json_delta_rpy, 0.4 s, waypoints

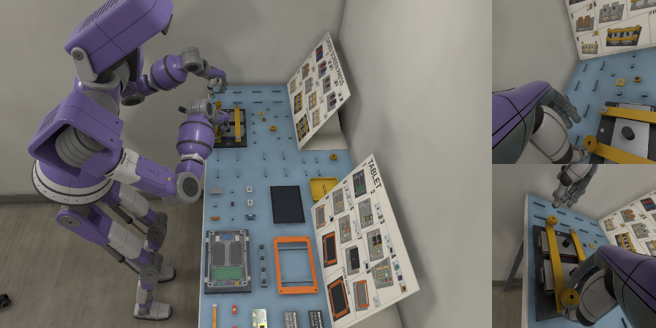R 351 216 65, 0 0 -100, 57 82 0, 21, tips 14 29 124, 23 65 125, 7 64 125, -10 43 56. L 347 408 112, -1 0 -100, -70 -72 1, 33, tips 15 -23 124, 24 -71 125, 6 -71 125, -10 -40 66. Base. Camera 429 -907 1112, 2 68 -74, 100 -2 0

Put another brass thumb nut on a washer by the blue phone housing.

{"right": {"position": {"x": 0.4, "y": 0.3, "z": -4.4}, "rotation": {"roll": 0.1, "pitch": 0.0, "yaw": 0.0}, "grip": 0.06, "thumb": {"thumb_x": 2.1, "thumb_y": 10.7, "thumb_z": -2.9}, "index": {"index_x": -1.0, "index_y": -6.4, "index_z": -1.7}, "middle": {"middle_x": -0.1, "middle_y": -4.2, "middle_z": -1.4}, "ring": {"ring_x": 0.0, "ring_y": -0.2, "ring_z": 0.2}}, "left": {"position": {"x": -0.2, "y": -0.2, "z": 0.2}, "thumb": {"thumb_x": 0.1, "thumb_y": 0.2, "thumb_z": 0.0}, "index": {"index_x": 0.0, "index_y": -0.1, "index_z": 0.0}, "middle": {"middle_x": 0.0, "middle_y": -0.1, "middle_z": 0.0}, "ring": {"ring_x": 0.4, "ring_y": 0.3, "ring_z": -0.4}}}
